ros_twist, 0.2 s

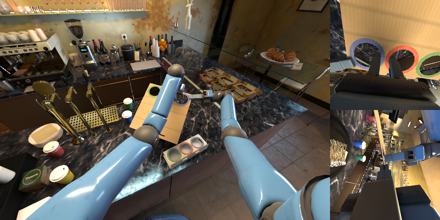R 702 -219 1252, 10 99 -6, -40 9 91, 1. L 714 -120 1259, 40 -9 -91, 41 91 9, 27. Base. Head -5 43. Camera 113 -7 1716, 72 -6 -69, -8 -100 0

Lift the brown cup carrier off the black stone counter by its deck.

right_twist: {linear: {x: 0.000, y: 0.000, z: 0.000}, angular: {x: 0.00, y: 0.00, z: 0.00}}
right_gripper: {position: 0.000}
left_twist: {linear: {x: 0.000, y: 0.000, z: 0.000}, angular: {x: 0.00, y: 0.00, z: 0.00}}
left_gripper: {position: 0.038}
cmd_vel: {linear: {x: 0.000, y: 0.000}, angular: {z: 0.00}}
head: {pan: 0.00, tilt: 0.00}
